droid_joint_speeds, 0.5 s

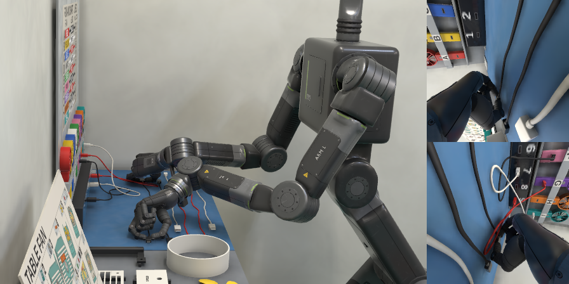R joints 15 13 -20 89 -37 -71 6, 507 -335 2, 3 -76 -64, 100 3 1, 4, tips 17 34 106, 18 62 108, 7 45 63, -10 42 56, -22 42 51. L joints 26 4 -45 79 -39 -88 21, 505 162 2, 5 76 -64, -100 6 -1, 1, tips 17 -36 105, 18 -60 107, 7 -44 64, -10 -41 57, -21 -40 52. Torso joints 341. Base. Camera 582 1598 601, -15 -96 -23, -99 14 6

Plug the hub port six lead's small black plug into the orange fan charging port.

[0.02, 0.01, 0.02, 0.14, 0.05, -0.10, -0.12, 1.00, 0.000, 0.000, 0.000, 0.000, 0.000, 0.000, 0.000, 0.000, 0.000, -0.002, 0.001, -0.002, 0.000, 0.000, 0.000, 0.01, 0.01, 0.01, 0.10, 0.01, -0.07, -0.08, 1.00, 0.000, 0.000, 0.000, 0.000, 0.000, 0.000, 0.000, 0.000, 0.000, -0.001, -0.005, -0.003, -0.001, -0.002, -0.002, 0.000, 0.000, 0.000, 0.000]
